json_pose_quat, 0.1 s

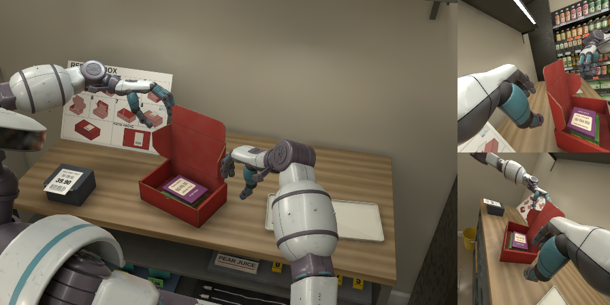R 687 -208 187, 2 30 -95, 44 86 27, 62, tips 21 16 153, 30 99 155, 6 97 154. L 834 161 217, -2 -61 -79, -58 65 -49, 60, tips 22 -18 153, 30 -98 155, 6 -98 154. Base. Camera -255 -677 1057, 72 38 -59, 48 -88 2
{"right": {"position": [0.687, -0.208, 0.187], "rotation": [0.024, -0.224, -0.963, -0.148], "gripper": 0.062, "thumb": [0.021, 0.016, 0.153], "index": [0.030, 0.099, 0.155], "middle": [0.006, 0.097, 0.154]}, "left": {"position": [0.834, 0.161, 0.217], "rotation": [0.107, 0.287, -0.902, 0.305], "gripper": 0.060, "thumb": [0.022, -0.018, 0.153], "index": [0.030, -0.098, 0.155], "middle": [0.006, -0.098, 0.154]}, "base": [0.000, 0.000, 0.000]}

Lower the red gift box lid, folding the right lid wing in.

{"right": {"position": [0.721, -0.220, 0.202], "rotation": [0.048, -0.275, -0.939, -0.201], "gripper": 0.060, "thumb": [0.022, 0.018, 0.153], "index": [0.030, 0.098, 0.155], "middle": [0.006, 0.098, 0.154]}, "left": {"gripper": 0.059, "thumb": [0.022, -0.019, 0.153]}}
